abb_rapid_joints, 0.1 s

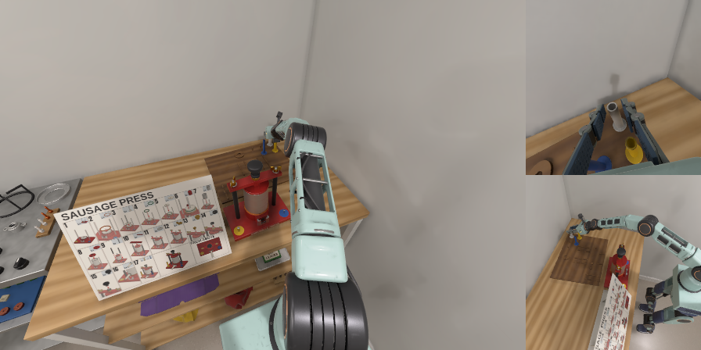R joints 25 74 12 49 34 4 -49, 881 -279 92, 80 -16 -57, -20 -98 0, 35. Torso joints 430. Base. Camera -4 106 709, 67 -25 -70, -36 -93 0
MoveAbsJ [25.2,74.2,11.5,49.0,33.5,3.9,-48.6], vmax, fine, tool0;
g_MoveTo 35.4;
Set_torso [429.9];
Set_base [0.0,0.0,0.0];

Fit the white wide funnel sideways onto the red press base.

g_MoveTo 13.7;
Set_base [0.0,0.1,0.0];
